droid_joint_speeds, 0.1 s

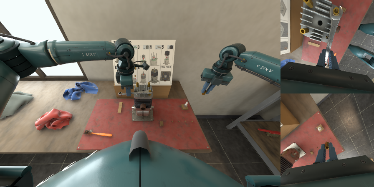R joints 85 62 -83 93 -92 93 -129, 478 -362 232, 0 0 -100, -35 -94 0, 12. L joints 99 24 -97 98 -82 87 -12, 440 58 258, 1 2 -100, -100 -8 -1, 12. Torso joints 449. Base. Head 0 46. Camera 107 0 592, 70 0 -72, 0 -100 0

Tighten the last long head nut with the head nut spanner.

[0.00, 0.00, 0.00, 0.00, 0.00, 0.00, 0.00, 1.00, -0.03, 0.01, 0.03, -0.05, -0.01, -0.05, -0.24, 1.00, 0.000, 0.000, 0.000, 0.00, 0.00, 0.00]
